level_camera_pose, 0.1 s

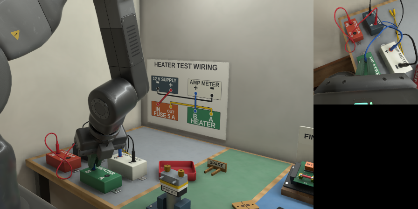R -159 292 702, -30 80 51, 87 0 50, 8. Base. Camera 347, 0 20 98, 100 0 0
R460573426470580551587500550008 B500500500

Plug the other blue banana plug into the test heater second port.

R460574425471581550587500550000
